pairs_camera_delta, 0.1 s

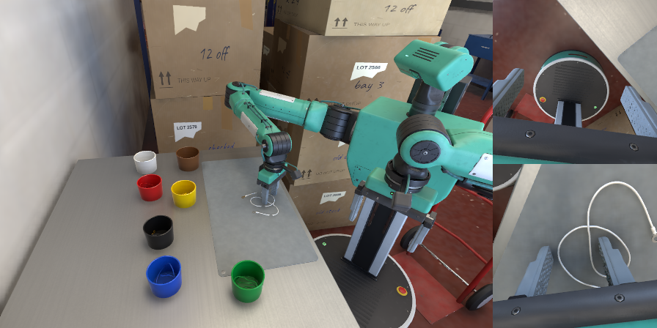R 80 111 964, -6 83 56, -60 42 -69, 52. L 278 134 571, -4 83 56, -75 -39 53, 110. Camera 641, 4 -83 -56

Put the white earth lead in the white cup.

R: position x=+0 y=+0 z=+0 grip=-40 | L: position x=+0 y=+0 z=+0 rotation rx=+0.0 ry=+0.0 rz=+0.1
